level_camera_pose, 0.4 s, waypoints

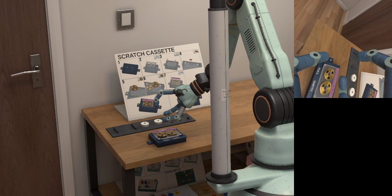R 44 735 1699, -80 61 3, -23 -34 91, 61, tips 0 -38 139, 33 19 139, -33 19 139. Camera 879, -1 37 93, 100 2 0
R511684675420561503477466591061t500500500i500500500m500500500

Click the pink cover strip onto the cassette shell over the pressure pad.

done
